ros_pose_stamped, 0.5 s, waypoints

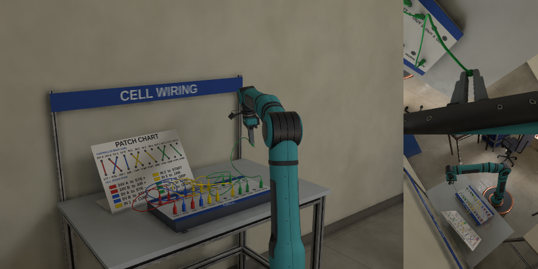R 627 -365 220, -3 -12 -99, 86 -50 3, 11. Camera -680 878 694, 79 -57 -24, -59 -81 -2
pose: {position: {x: 0.6272, y: -0.3649, z: 0.2202}, orientation: {x: 0.866, y: 0.496, z: -0.041, w: 0.044}}
gripper: {position: 0.0108}

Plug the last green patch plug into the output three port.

pose: {position: {x: 0.5956, y: -0.2451, z: 0.2223}, orientation: {x: 0.831, y: 0.510, z: 0.191, w: -0.113}}
gripper: {position: 0.0000}
